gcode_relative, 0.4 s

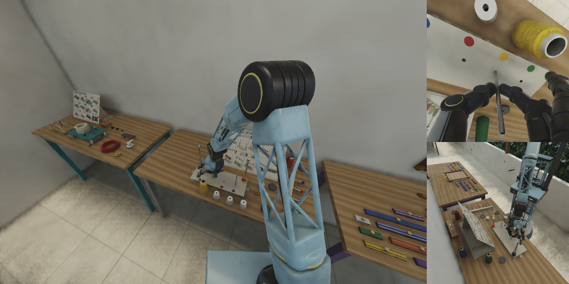R 631 231 71, 22 9 -97, -5 100 8, 2, tips 0 -15 175, 30 95 176, 0 10 178, -30 95 176. Base. Camera 25 206 828, 77 3 -64, 3 -100 0

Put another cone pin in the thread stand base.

G91 G1 X-0.4 Y-0.3 Z-3.3 A0.0 B0.0 C0.0 S0.0
